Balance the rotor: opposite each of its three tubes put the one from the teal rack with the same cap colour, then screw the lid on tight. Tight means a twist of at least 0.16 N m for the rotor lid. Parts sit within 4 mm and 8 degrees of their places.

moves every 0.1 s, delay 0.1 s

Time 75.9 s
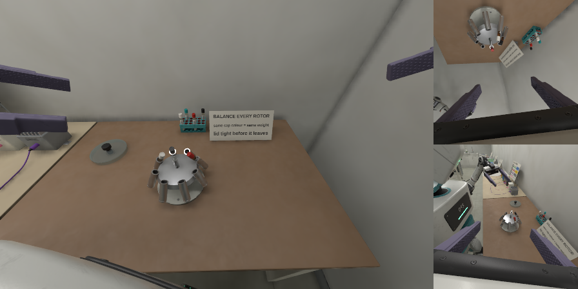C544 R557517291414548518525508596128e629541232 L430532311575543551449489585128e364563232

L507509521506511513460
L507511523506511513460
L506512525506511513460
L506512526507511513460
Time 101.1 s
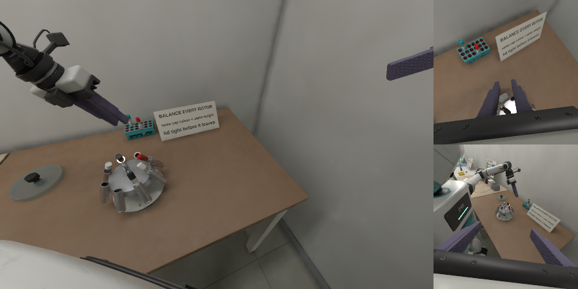C544 R557517291414548518525508596128e629541232 L419569350524590537597477492030e365532264

L483511549503490507500e518470525
L484514548503491507500
L485517547503491507500
L486522544503491508500
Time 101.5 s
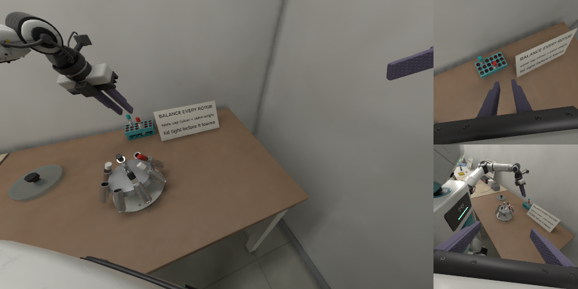C544 R557517291414548518525508596128e629541232 L411573371508590542599488506030e373516276

L487526539503491508500
L490527529502492506500
L494526517502495504500
L497520508
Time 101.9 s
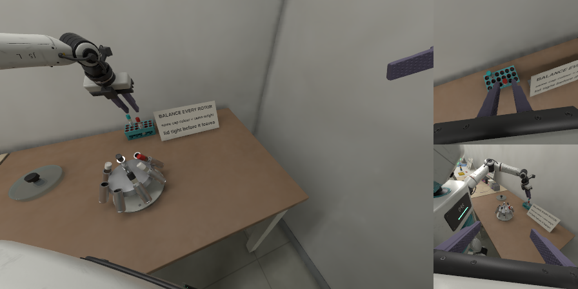C544 R557517291414548518525508596128e629541232 L406583388493590544598498519030e385511289

L499511503
L499503500
hold
hold
